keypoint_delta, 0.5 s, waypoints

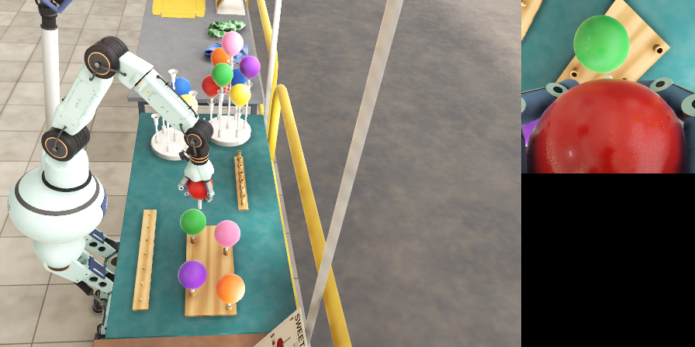R -110 1172 1245, 1 100 -1, 97 -1 26, 51, tips 0 -36 145, 28 16 145, -28 16 145. Base. Camera 1435, 5 65 76, 100 -8 0

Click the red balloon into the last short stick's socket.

R400452666515499497479500508t500505499i493495498m507497499 B500500500
